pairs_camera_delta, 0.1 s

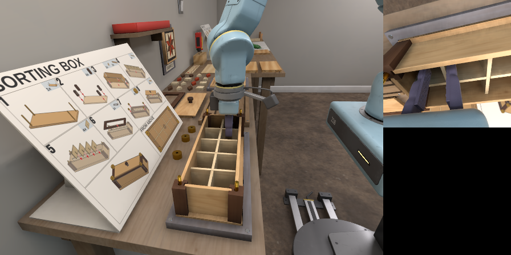R 92 8 520, 7 89 46, -22 46 -86, 25. Base. Camera 297, -7 -89 -46

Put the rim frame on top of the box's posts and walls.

position x=+0 y=-3 z=-2 rotation rx=+0.0 ry=+0.0 rz=-0.1
